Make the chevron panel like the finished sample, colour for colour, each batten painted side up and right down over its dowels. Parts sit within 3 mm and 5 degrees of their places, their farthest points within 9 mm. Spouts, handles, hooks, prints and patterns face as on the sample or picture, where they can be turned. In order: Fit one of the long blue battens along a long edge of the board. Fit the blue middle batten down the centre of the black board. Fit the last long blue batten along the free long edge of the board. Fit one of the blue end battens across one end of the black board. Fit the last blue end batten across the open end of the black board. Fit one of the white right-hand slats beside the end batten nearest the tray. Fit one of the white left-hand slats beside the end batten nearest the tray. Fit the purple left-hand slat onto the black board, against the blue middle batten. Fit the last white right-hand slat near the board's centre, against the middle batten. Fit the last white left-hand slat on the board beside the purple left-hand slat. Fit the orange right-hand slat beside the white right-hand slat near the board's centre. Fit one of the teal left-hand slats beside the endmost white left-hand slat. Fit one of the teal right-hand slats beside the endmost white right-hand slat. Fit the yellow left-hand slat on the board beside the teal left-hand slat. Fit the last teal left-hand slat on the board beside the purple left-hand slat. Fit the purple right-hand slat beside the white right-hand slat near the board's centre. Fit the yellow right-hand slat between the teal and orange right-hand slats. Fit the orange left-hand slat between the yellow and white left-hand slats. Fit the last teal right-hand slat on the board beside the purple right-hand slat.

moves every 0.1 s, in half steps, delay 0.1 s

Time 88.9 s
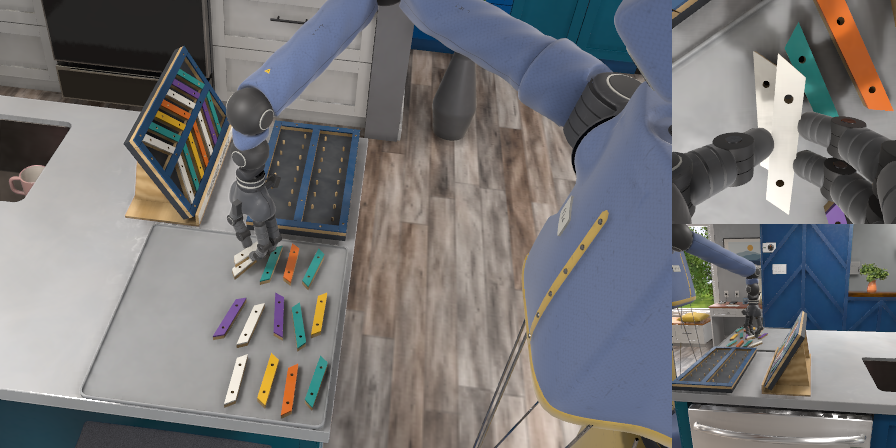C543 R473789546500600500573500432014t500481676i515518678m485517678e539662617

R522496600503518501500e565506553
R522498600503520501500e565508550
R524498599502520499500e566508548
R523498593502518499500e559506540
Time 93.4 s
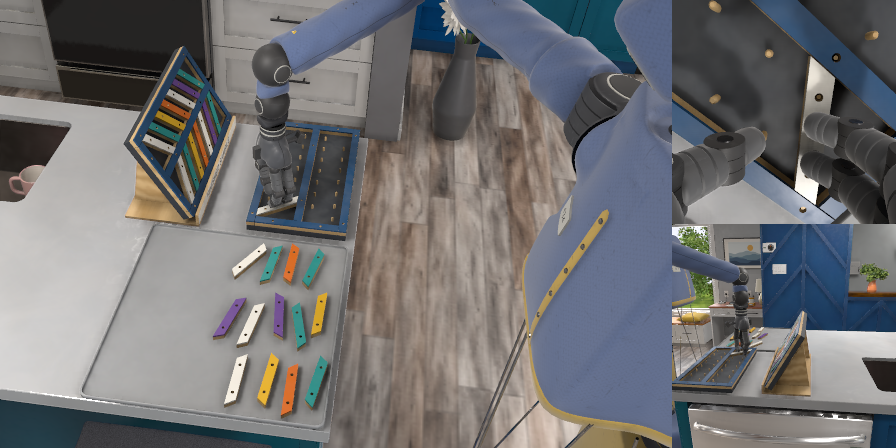C543 R480794595500600500551499414025t500475677i515523678m485523678e570668640

R502508499
hold
Ri500502501m500502501
R502508499503500501500
R502500499
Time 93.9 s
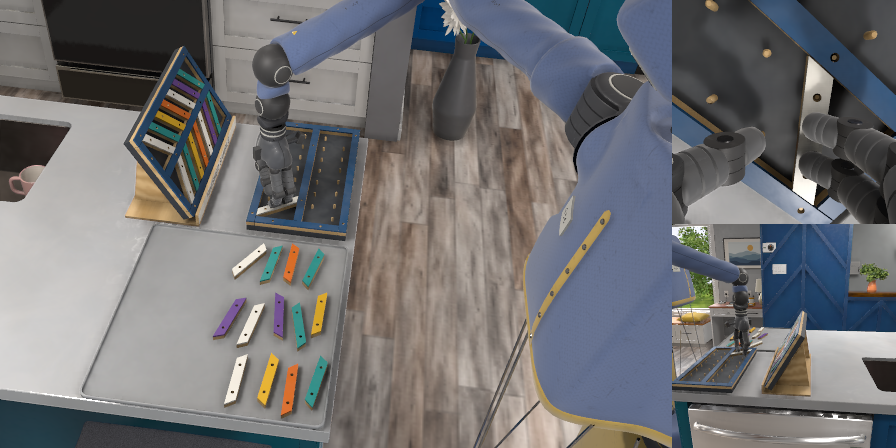C543 R480795595500600499551499414025t500475677i515522677m485522677e569667639

R502488499i500503501m500503502
R499478487503498501500
R501470465501494502500i500501500m500501500
R498472436500488500500i500499500m500499499
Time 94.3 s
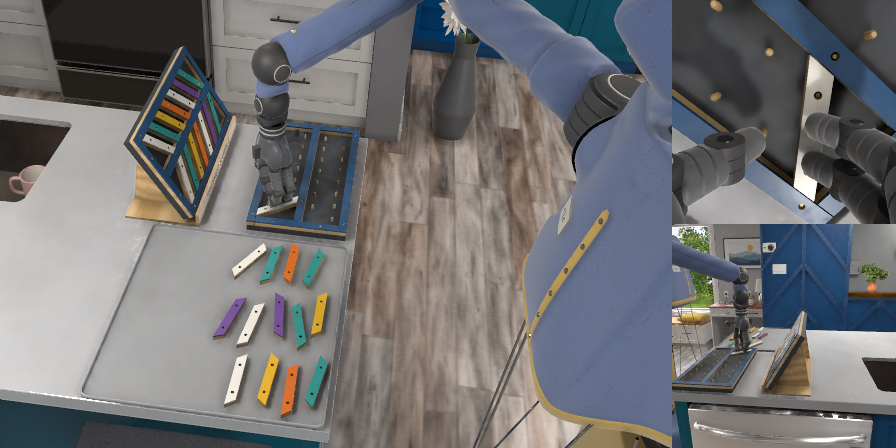C543 R480793594500600500552500414027t500475677i515524678m485525679e569666639

R496480412500484500500e455488473
R495488397500480500500
R492492392500480500500
R493496391500480500500
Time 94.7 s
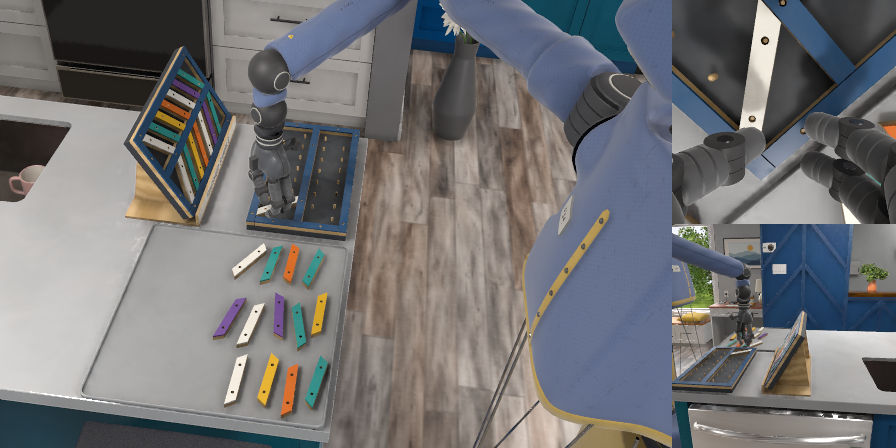C543 R479789576500600500562500421026t500475677i515524678m485524678e561663634

R495498390500478500500e438494455
R495498390500478500500
R494496388500478500500
R495496390497480499500
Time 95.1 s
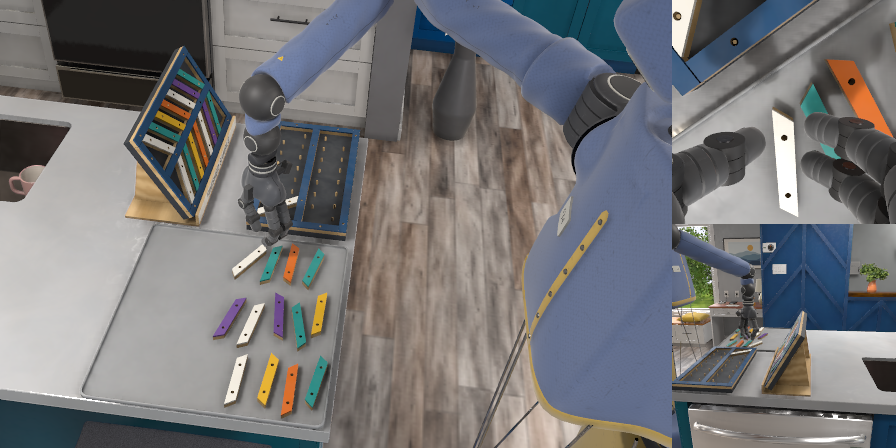C543 R477789552500600501574501432026t500475677i515524678m485524678e546662623

R493498391497480499500e441498444
R493498391500478500500
R493496391500478500500
R492496389498480501500
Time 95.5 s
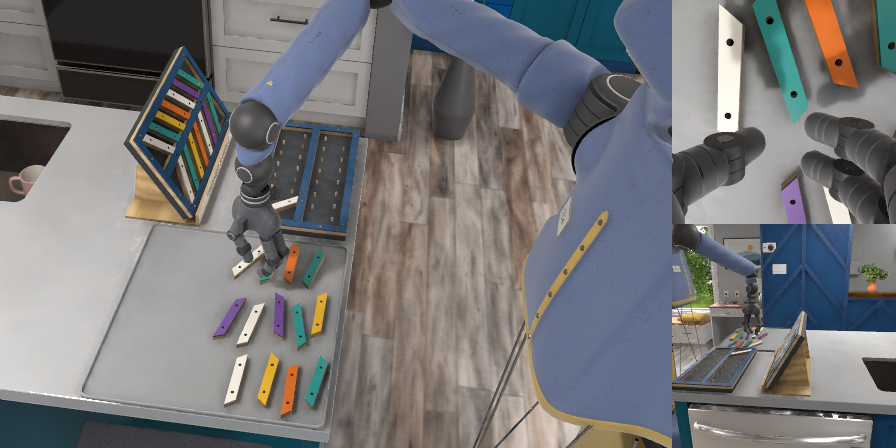C543 R475789528500600501584500445026t500475677i515524678m485524678e531661609

R494498388498480501500e443504429
R495498390500478500500e443498420
R492496389500478500500e445500416
R493498391498480501500e453506421
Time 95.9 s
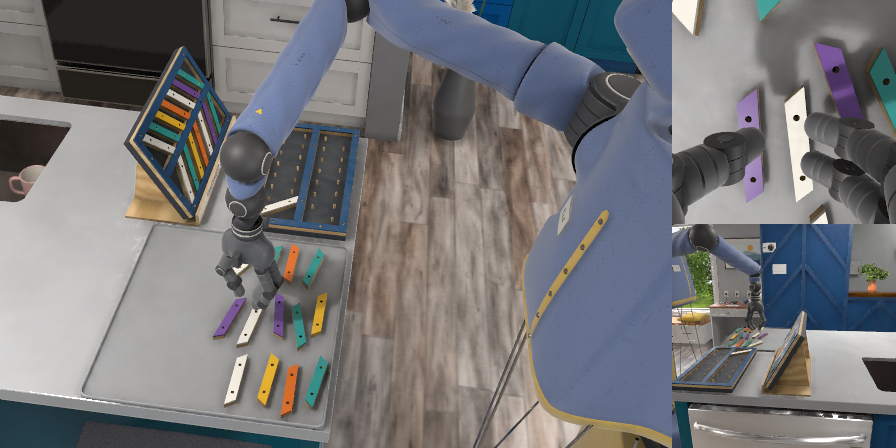C543 R473789504500600501592500460026t500475677i515524678m485524678e518661591

R495498390498480501500e454506416
R495500395500480500500
R495502402500480500500
R495506413498482501500
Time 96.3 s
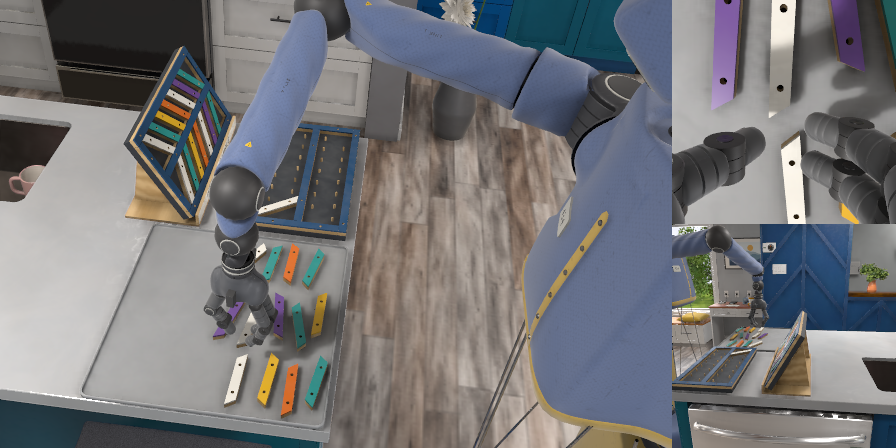C543 R472789480500600501597500475026t500475677i515524678m485524678e507662572

R497508430498486501500
R500512452498492501500
R500514472498496501500e492510477
R500510488500498500500
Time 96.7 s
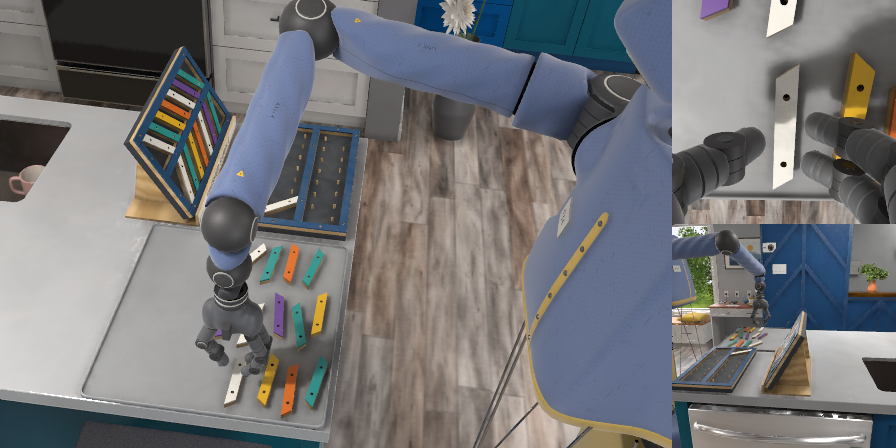C543 R471791464500600500599500485026t500475677i515524678m485524678e502665559

hold
hold
hold
hold
R502512499
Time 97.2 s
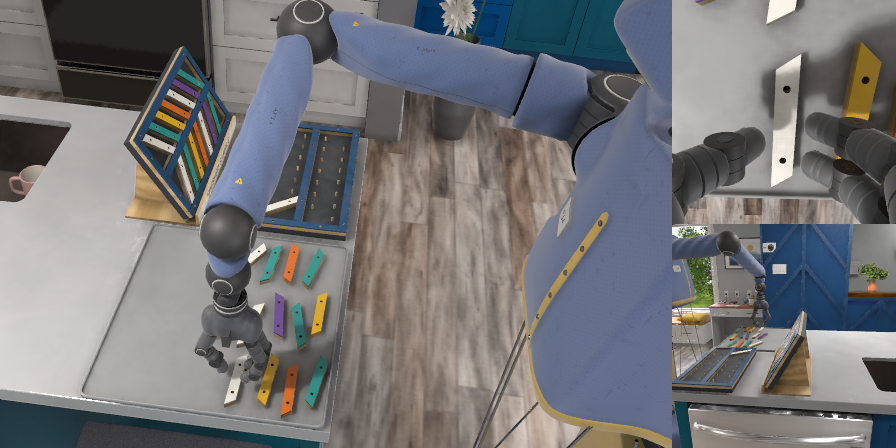C543 R471793463501600500599499486026t500475677i515524678m485524678e501665557

R502524499
R503528498
R503526498
R503522498
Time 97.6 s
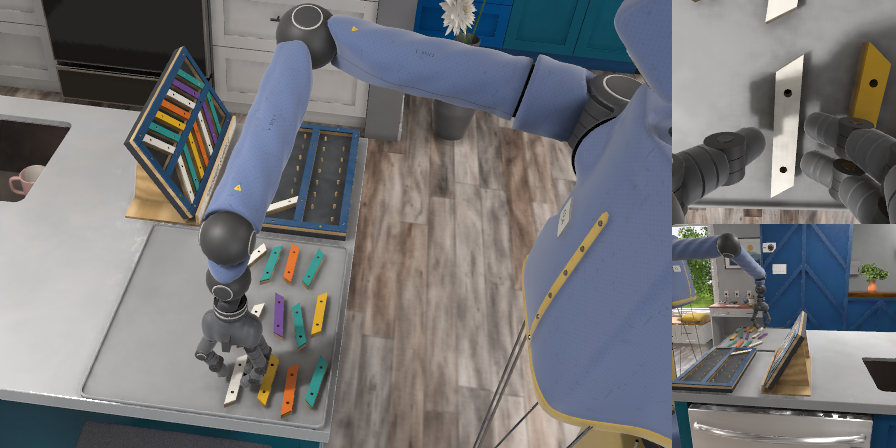C543 R470797463501600500599499486026t500475677i515524678m485524678e501668556

R502516499
hold
hold
Rt500503500i500496500m500496500
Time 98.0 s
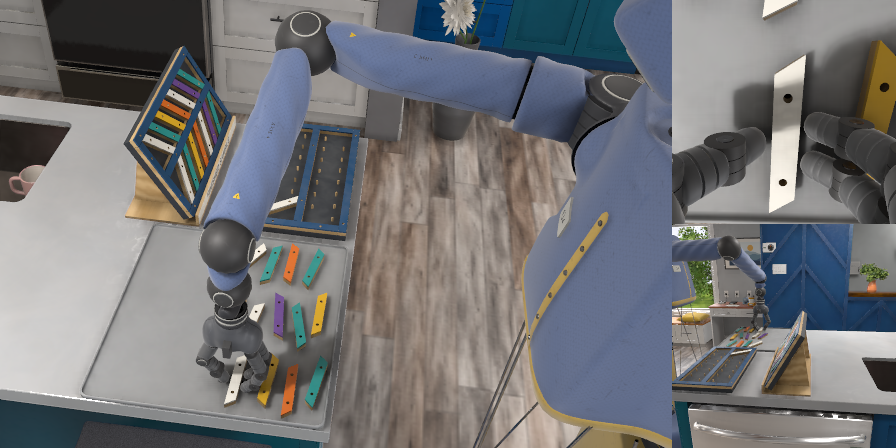C543 R471801463500600500599500486026t500475676i515524678m485524678e500670556

Rt500504500i500495500
Rt500504500i500495500m500496500
Rt500505500i500495500m500496500
R503502498500498500500t500505500i500495500m500496500
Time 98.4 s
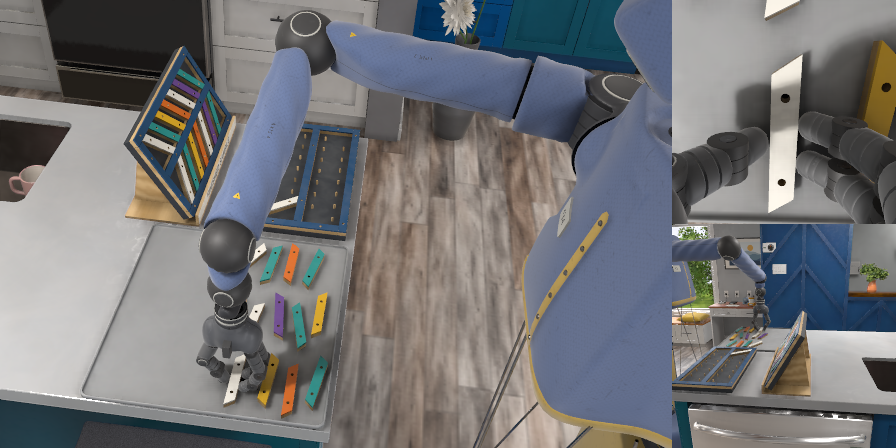C543 R470801463500600500599500486019t500477677i515519678m485520678e500670556

Rt500506500i500495500m500496500
R506502499t500502499i500499499m500499500
Rt500507497i500496498m500496498
Rt500512495i500492497m500493497
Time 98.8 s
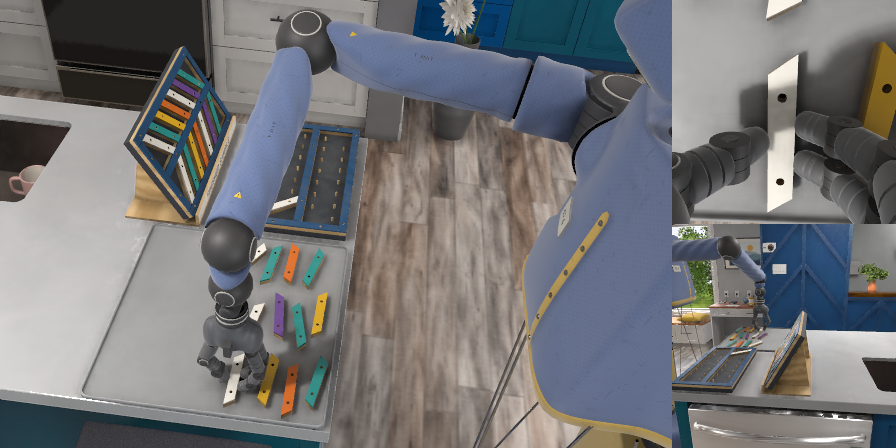C543 R470801463499600500599501487017t500477677i515517678m485518678e501670556

Rt500516494i500490496m500491496
hold
Rt500514495
hold
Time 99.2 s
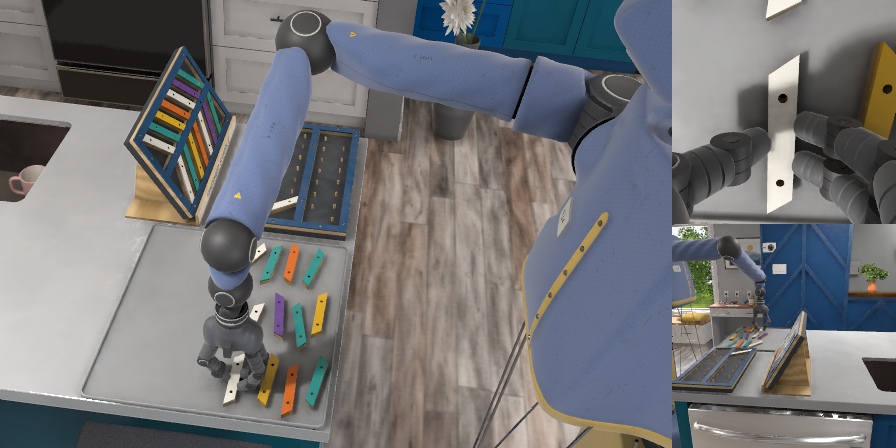C543 R470801463499600500599500487014t500479676i515516678m485516677e501670556

hold
R503488498
R504474500
R508460514500498500500
R513452532500492500500
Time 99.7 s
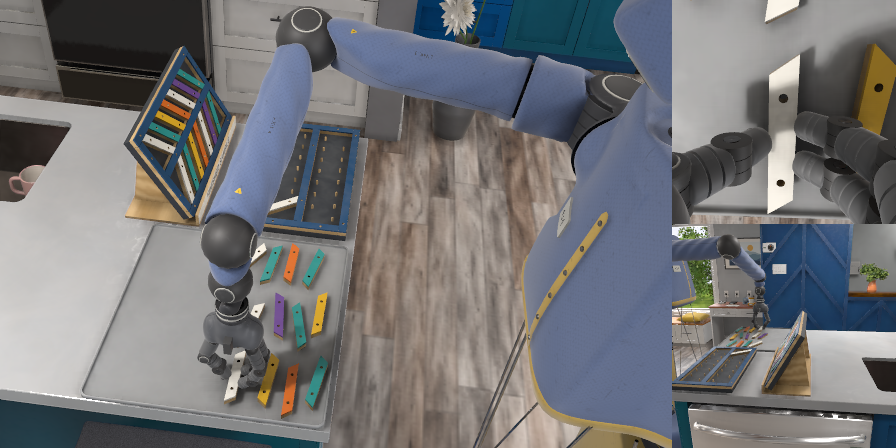C543 R471798464500600500599500487014t500480676i515516678m485517677e501669557

R522456559500486500500e525462560
R530466584502482499500
R534480596501480497500
R535490598499478498500
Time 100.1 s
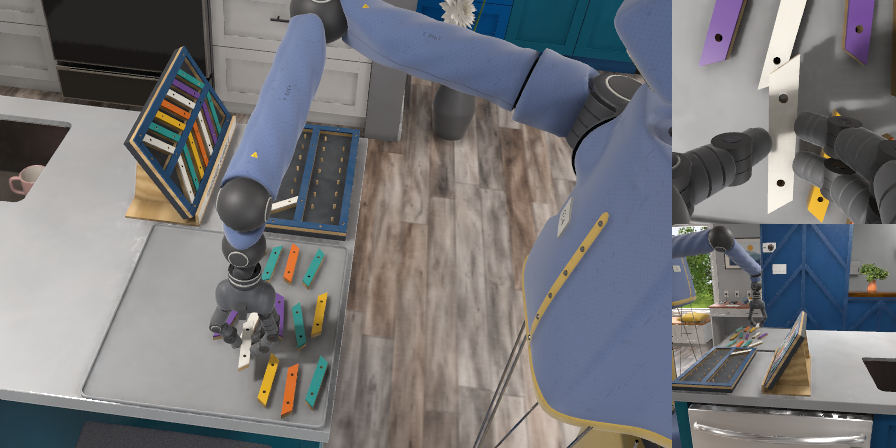C543 R476790479499600500600501499014t500480676i515516678m485517677e506661570

R536496599500476500500e550490591
R537498601502476499500e552484583
R536498599502478499500
R536496599502478499500
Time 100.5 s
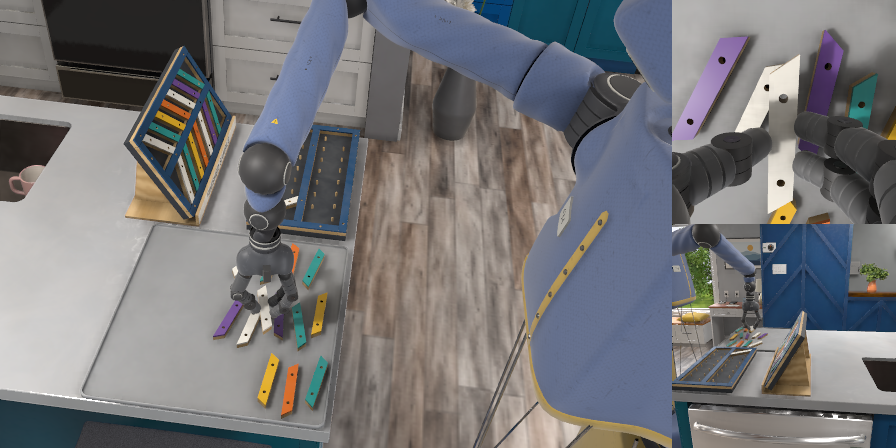C543 R483789502499600500599501517014t500480676i515516678m485517677e517657590

R535496602501478497500
R534498600499478498500e569496581
R536498599500476500500e574492578
R535496598502476499500e574498573
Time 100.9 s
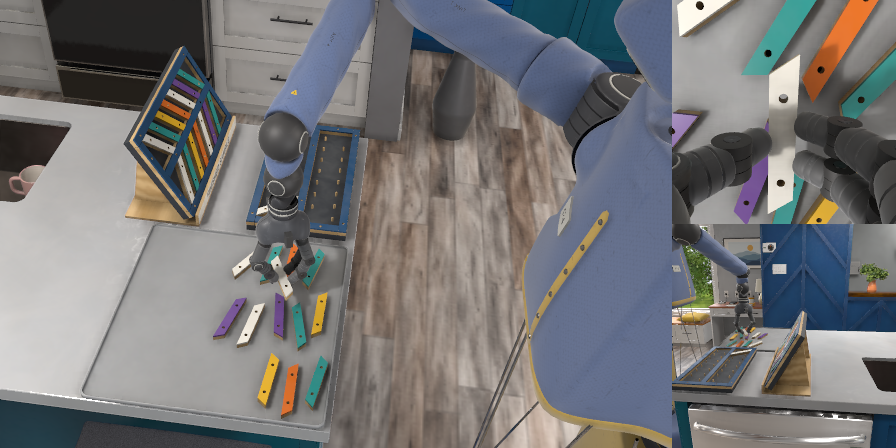C543 R491789525500600499594500534014t500480676i515516678m485517677e533656609

R536498599502478499500e581500574
R536496599500478500500
R536498599502478499500
R536496599502478499500
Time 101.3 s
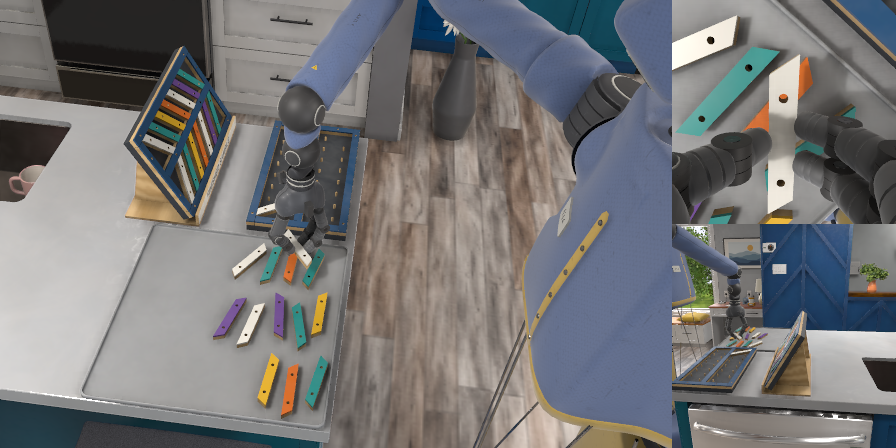C543 R499789548500600499587501550014t500480676i515516678m485517677e551655626

R535498598502478499500e593524562
R534498596500478500500e599536561
R533500594500478500500
R531502586503480501500
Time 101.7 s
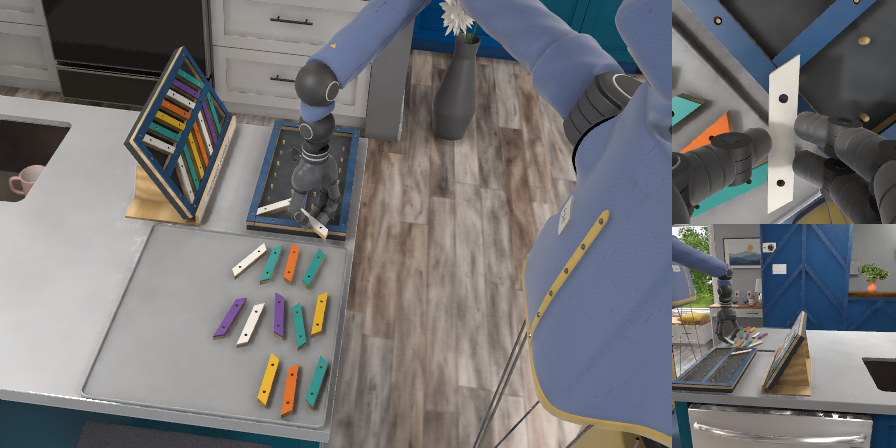C543 R506789571500600499577501564014t500480676i515516678m485517677e572660640

R526504570503484501500
R520504551502488499500
R511506531502492499500
R506508515
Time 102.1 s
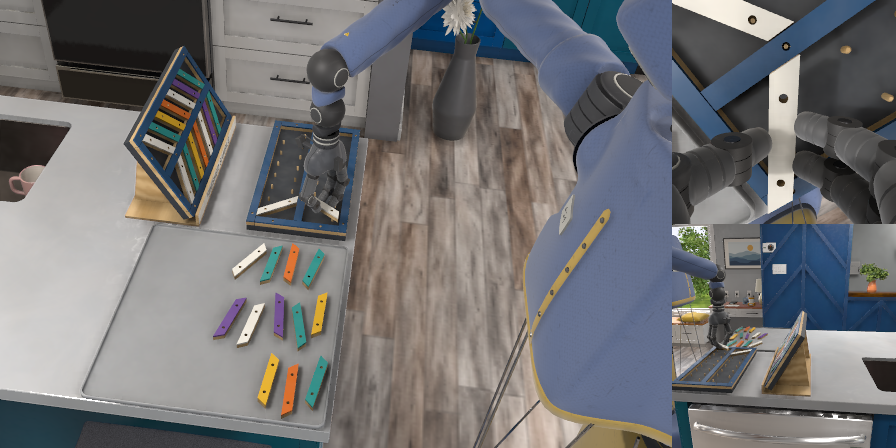C543 R511791585500600499569500572014t500480676i515516678m485517677e588664647

R505506504
hold
hold
hold
hold
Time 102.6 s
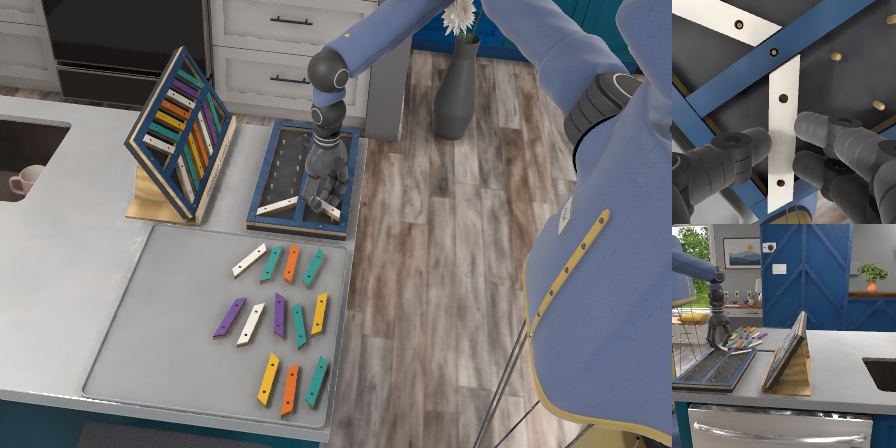C543 R511792587500600500568500573014t500480676i515516678m485517677e589665648

R501496497
hold
R501496497
R501496497
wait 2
R503502498501500502500
R505508497
R503508498e496500498
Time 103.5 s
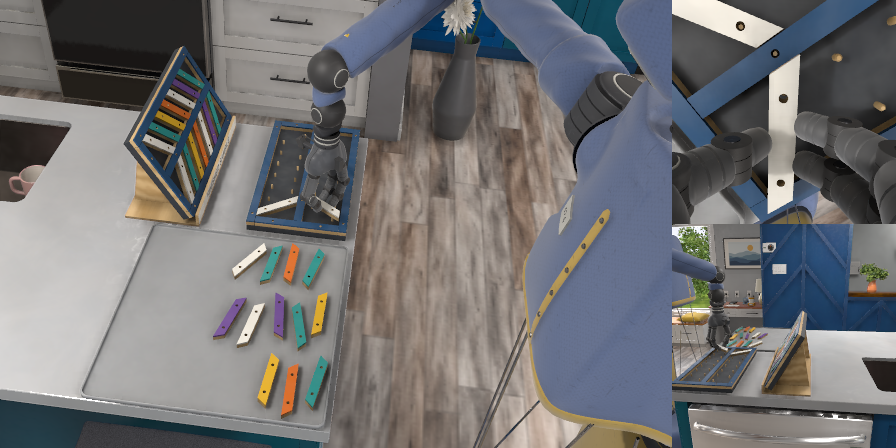C543 R511793587500600500568500573014t500480676i515516678m485517677e589665648

R502506499
R501506497
R502506496
R502508496
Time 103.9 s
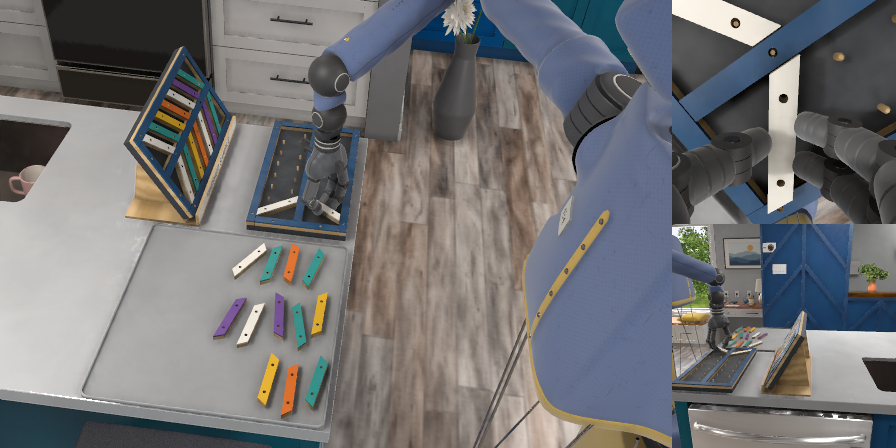C543 R511795587500600500568500573014t500480676i515516678m485517677e588665647

R502510496e501518502
R501506497e501516502
Re504510502
R502498496
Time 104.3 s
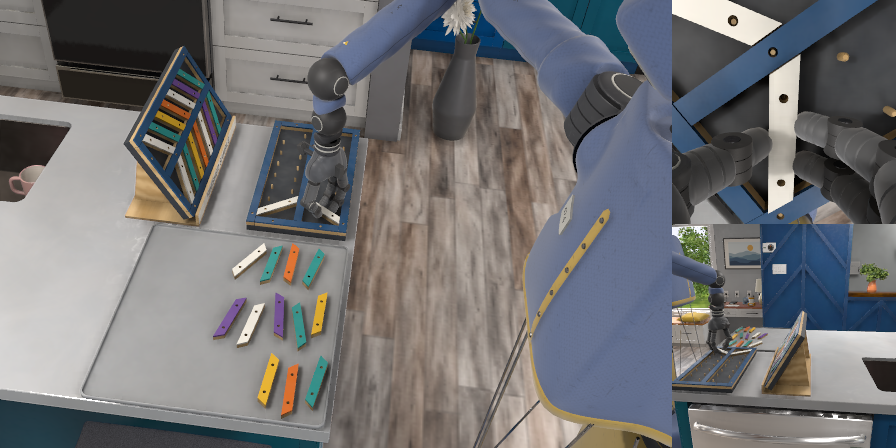C543 R511797587500600501568500573014t500480676i515516678m485517677e588667648

hold
Rt500509497i500492497m500493498
Rt500503499i500497499m500498499
Rt500499500i500501500m500501500
Rt500498500i500502500m500502500
Rt500497500i500503500m500503500
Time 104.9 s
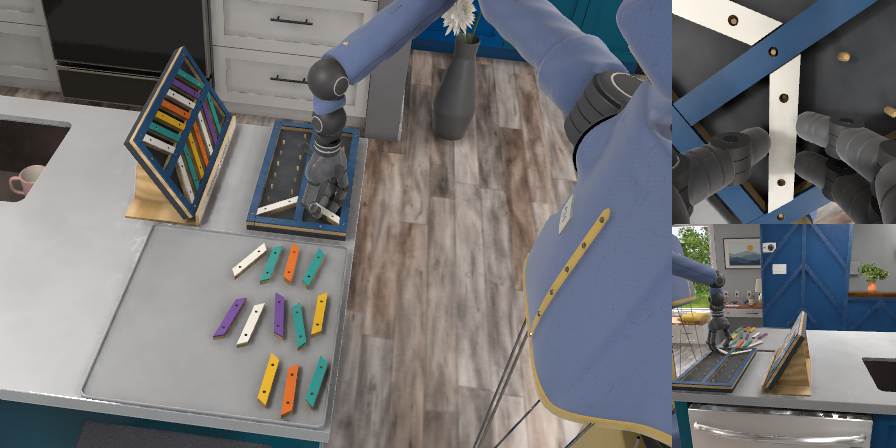C543 R511797587499600501568500573016t500479677i515517678m485518678e588667648

Rt500497500i500503500m500503500
R502498499i500503500
Ri500504500m500502500
R502494499
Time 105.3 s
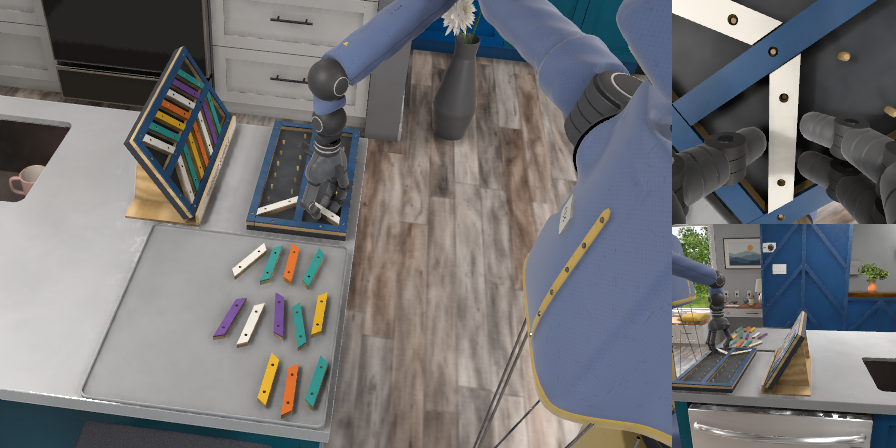C543 R511798587500600500568500573023t500475677i515521678m485522678e588667648

R501478497m500501500
R500462496
R488468484m500501500
R478484473
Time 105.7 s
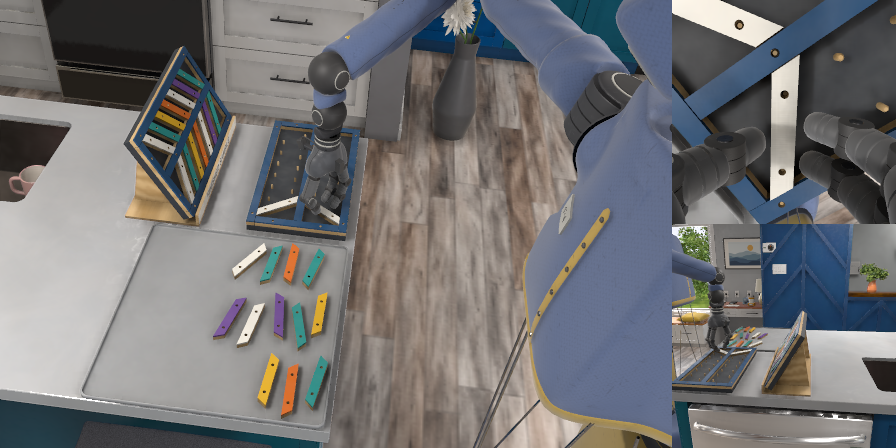C543 R511793587499600500568500573025t500475677i515524678m485523678e589666648

R479496475
R488502486499500498500
R497508495
R503512498
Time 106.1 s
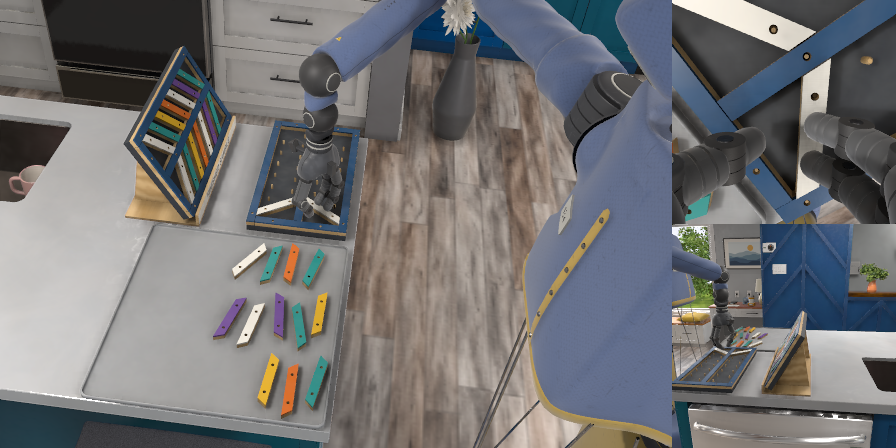C543 R507793583500600500568500573026t500475677i515524678m485523678e583665646

R505512497
R503510498
R502508496
hold
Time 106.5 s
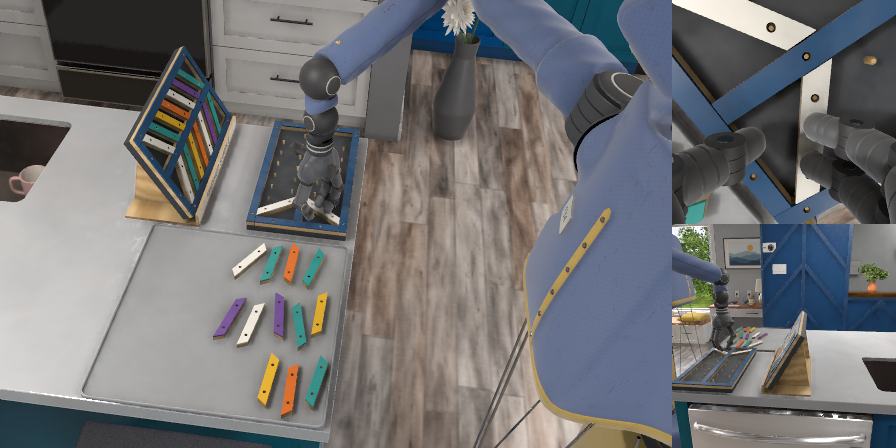C543 R507795583500600500568500573025t500475677i515523677m485523677e583666646

Ri500501501m500500501
Rm500500501
R501504497
R501496497i500501502e509494504
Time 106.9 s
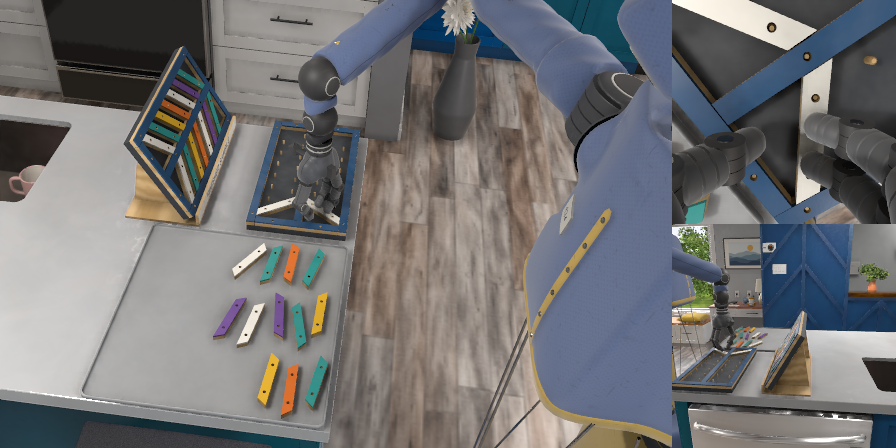C543 R507795583501600501568499573025t500475677i515523677m485523677e582666645

R502486495
R496474484499506503500m500500501
R487470468500512500500i500499500
R475476448500520500500i500499499m500500499
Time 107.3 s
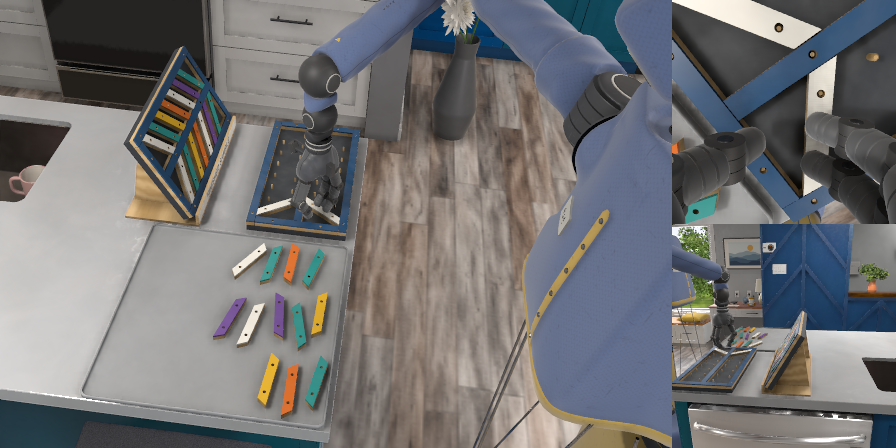C543 R506792581500600500571500571026t500475677i515524679m485524679e582664645

R465484430500528500500m500500499
R460492421500532500500
R457494416501534502500e419494454
R457496416501534502500e419494450
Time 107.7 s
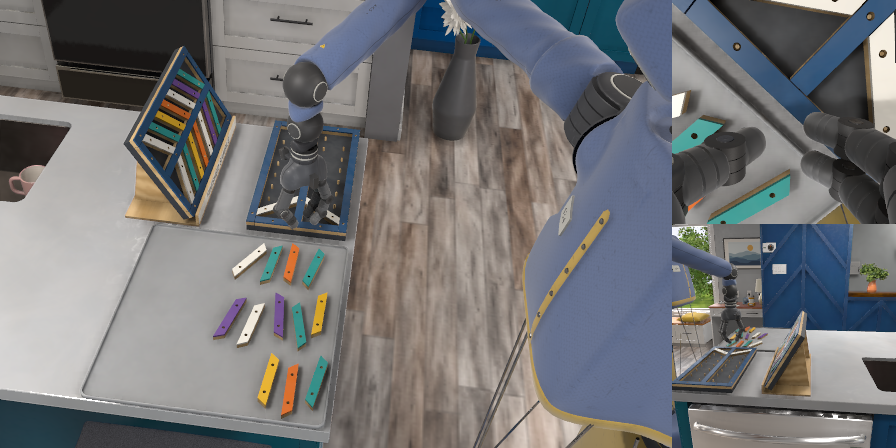C543 R498789566500600500584500554026t500475677i515523678m485524678e569663639

R458496414500534500500e424500451
R458498414500536500500e425506448
R456496415499536503500e432506449
R456496415499534503500e435506447
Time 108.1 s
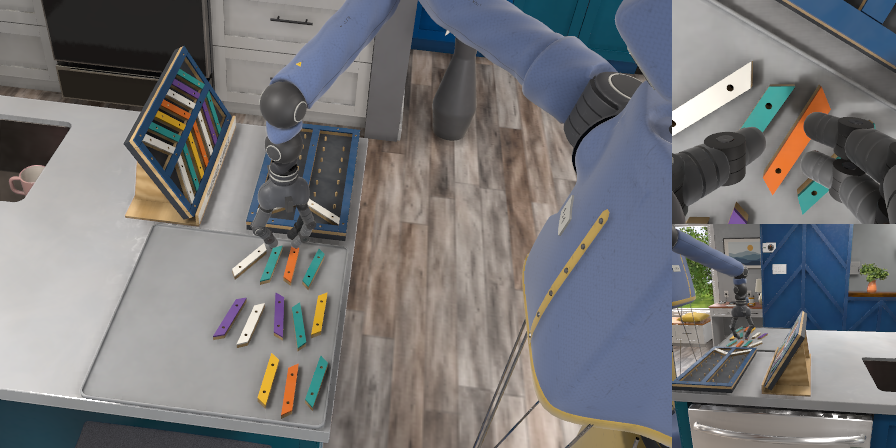C543 R488789547500600501596500529026t500475677i515523678m485524678e550661626

R459498415500534500500
R457496416500534500500
R456498415500534500500
R459498415501534502500
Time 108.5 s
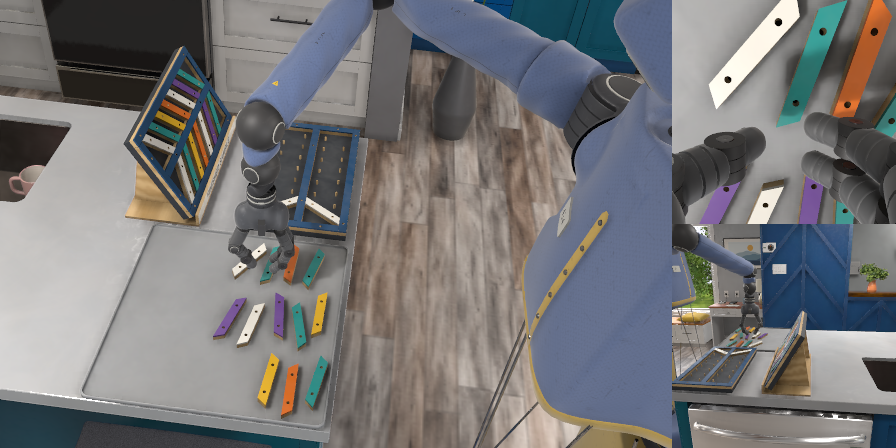C543 R478789528500600500600500503026t500475677i515523678m485524678e535663613

R460500417499534503500e447514438
R461502423499532503500e452510440
R465504430501530502500
R473508444500524500500
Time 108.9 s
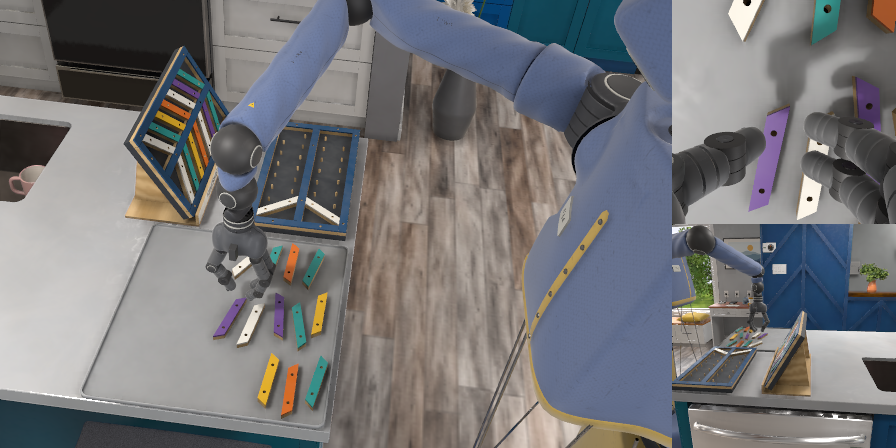C543 R469789513500600500598500480026t500475677i515523678m485524678e522665598

R479508455498518501500
R489510472499510503500
R497510486501504502500
R501506493
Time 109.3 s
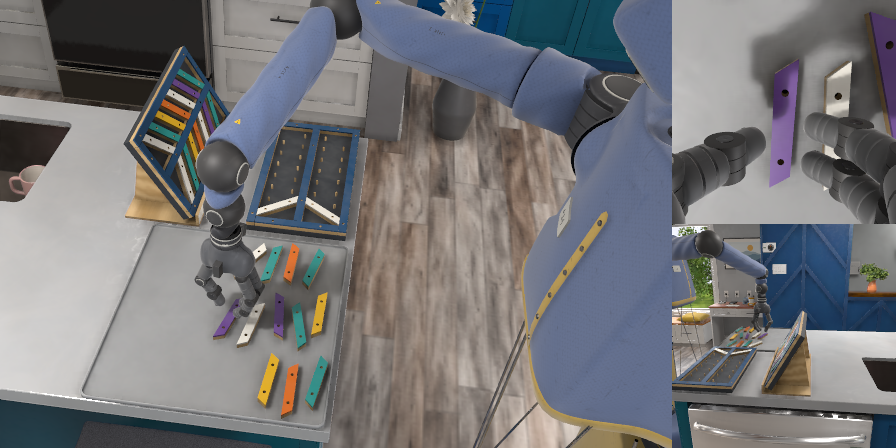C543 R464792503500600500594500466026t500475677i515523678m485524678e516668589

hold
hold
R499510498
R496522498
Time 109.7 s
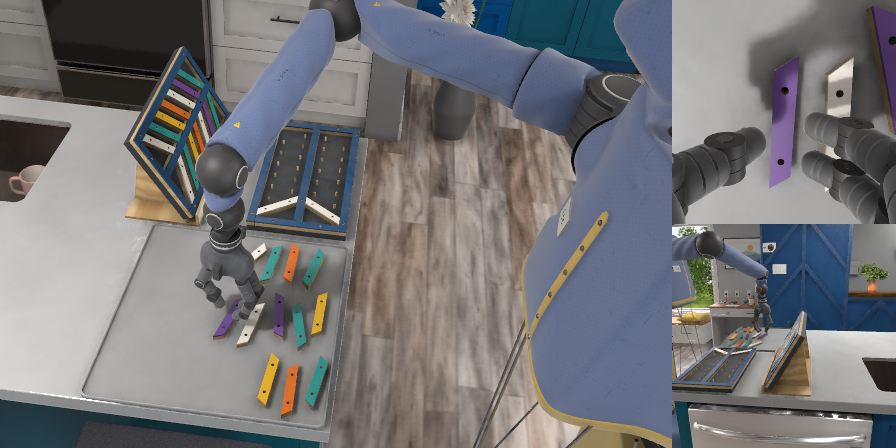C543 R464793502500600500594500466026t500475677i515523678m485524678e515669588

R499528498
R503526498
R503522498
R502514499498500501500
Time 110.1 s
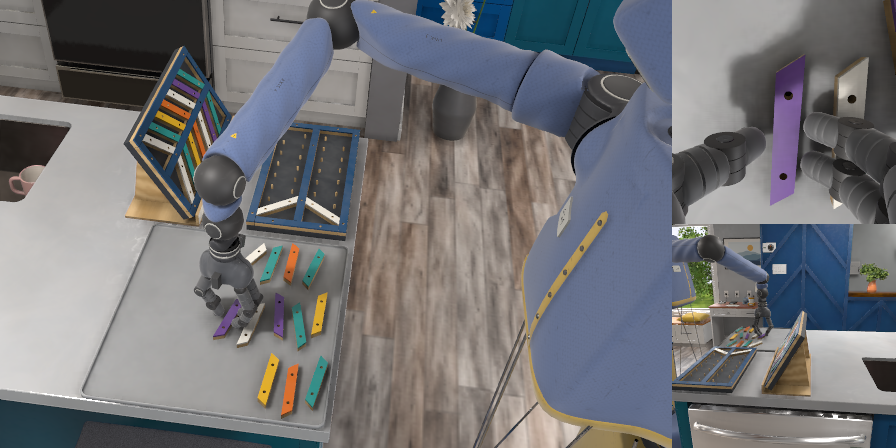C543 R463800502500600500594500466026t500475677i515523678m485524678e514673588

R502506499
hold
hold
hold
Rt500504500i500495500m500496500
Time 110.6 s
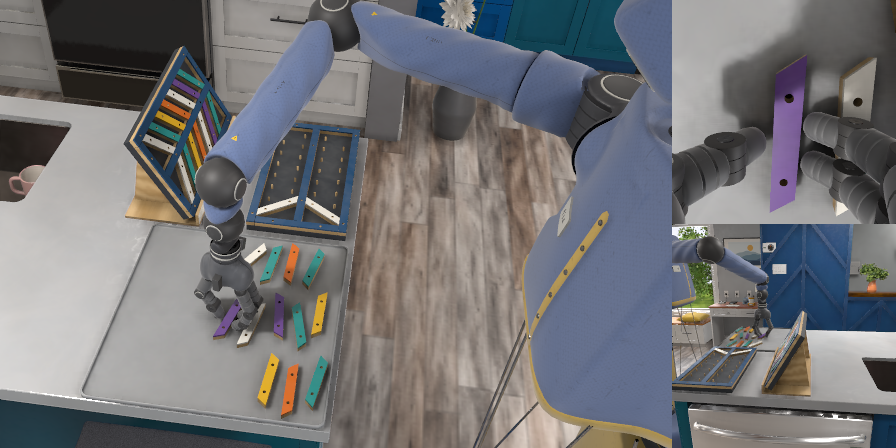C543 R463801503500600500594500466025t500476676i515523678m485524678e515675588

hold
Rt500505500i500495500m500496500
Rt500505500i500495500m500496500
R505500497t500506500i500495500m500496500
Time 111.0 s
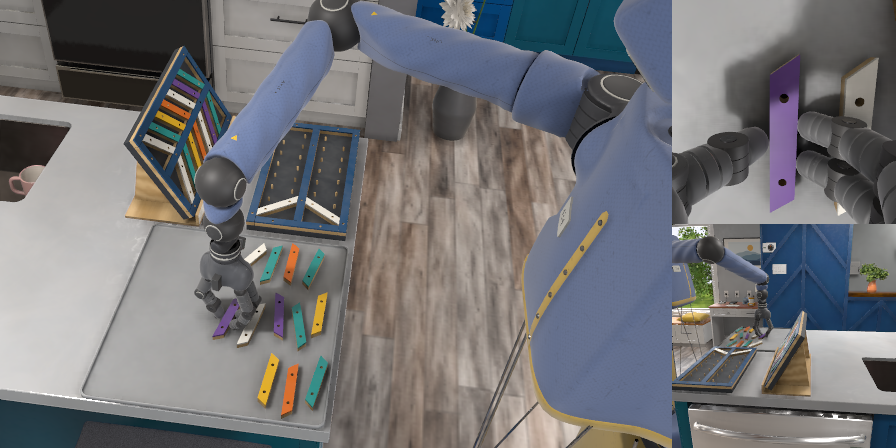C543 R463801503499600500594501465019t500477677i515518678m485520678e515675588

Rt500506499i500495500m500496500
Rt500503499i500499500m500499500
Rt500508497i500496498m500496499
Rt500513495i500492496m500493497
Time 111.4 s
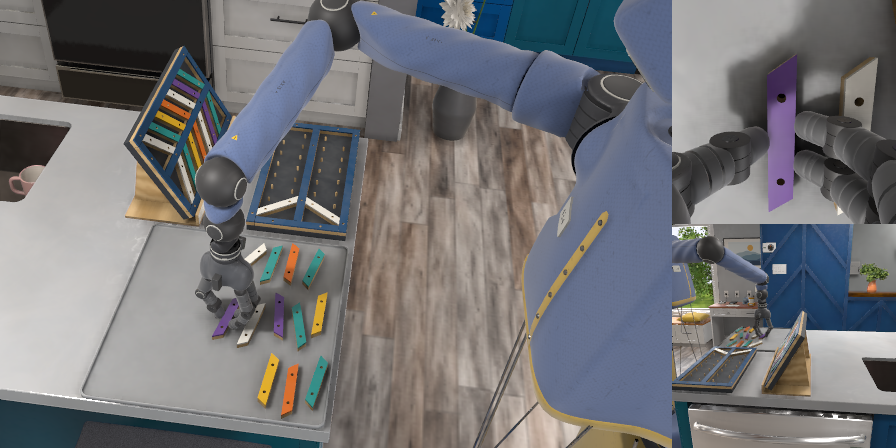C543 R463801503499600500594501465017t500478678i515516679m485518678e515674588

Rt500516494i500489496m500490496
hold
hold
R503486498
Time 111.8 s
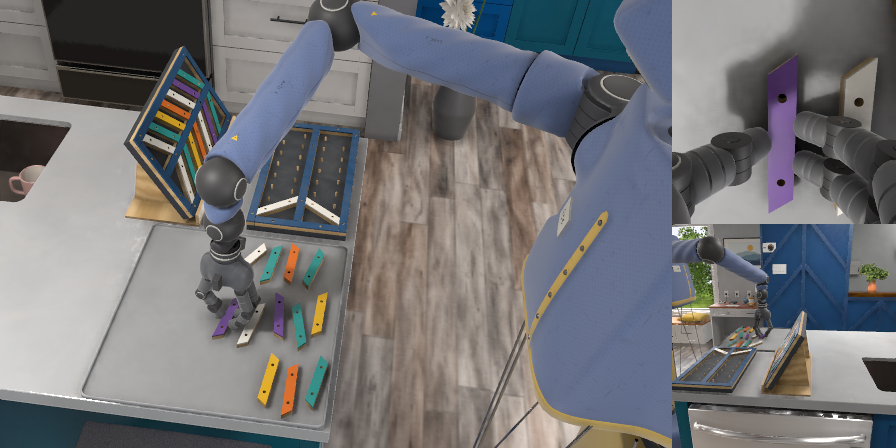C543 R463801503499600500594501465014t500479677i515515678m485517678e515675588

R504474500i500489496e501480502
R508460514500496500500e511474515
R516452532500490500500e523472533
R527460560501486497500e538476554
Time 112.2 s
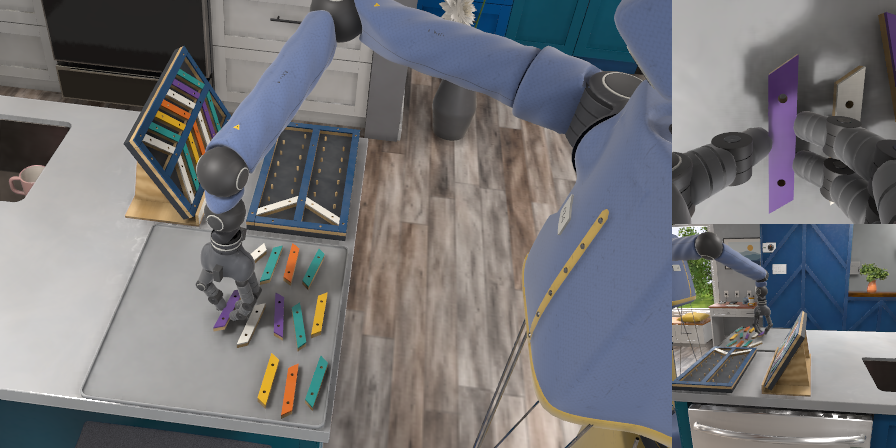C543 R464795505499600500595501468014t500480677i515516678m485517678e516670590

R531464583500482500500e552476572
R540482595500478500500e560486577
R540490599501476497500e564490576
R540496599501476497500e566494571
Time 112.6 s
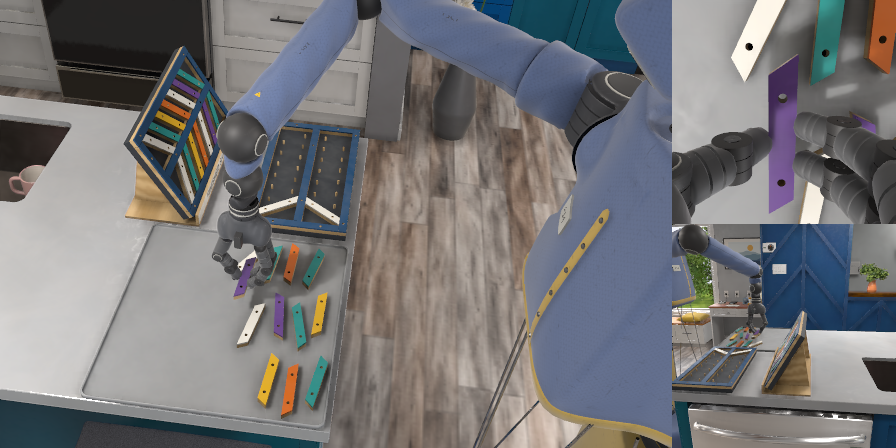C543 R471789524499600500598501482014t500480677i515516678m485517678e527665605

R540498599500478500500e574496573
R539494597500478500500
R542498598502476499500
R541496596502476499500
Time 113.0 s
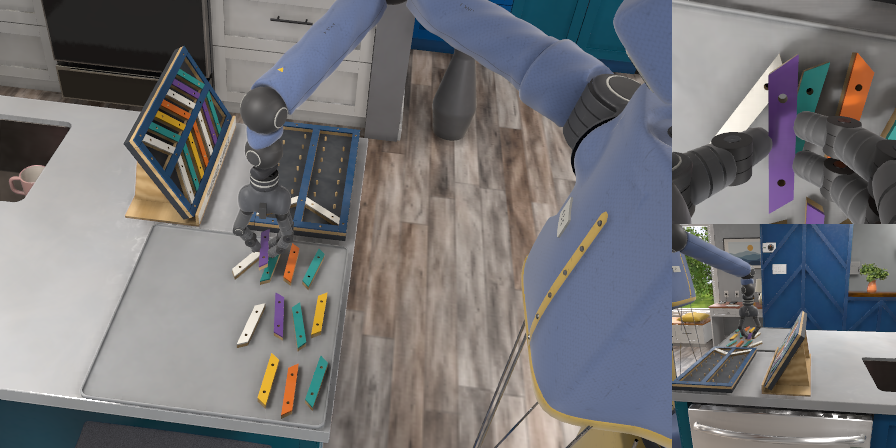C543 R480789547500600499600500500014t500480677i515516678m485517678e543663621

R541496596502478499500e575498556
R539498597500478500500e578498552
R539498597500478500500e581502550
R542498598502478499500
